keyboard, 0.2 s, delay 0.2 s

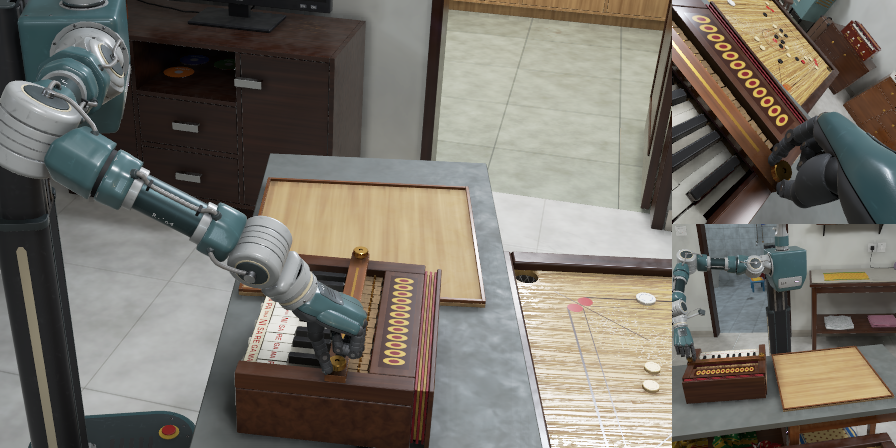R 20 814 1065, 1 100 -1, 98 -1 21, 2, tips 4 33 125, 27 56 125, 6 45 69, -10 42 62, -22 41 56. Base. Camera 960, 1 49 87, 100 -2 0

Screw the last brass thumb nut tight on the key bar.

> x2 thumb 3 0 -2 index -2 1 0
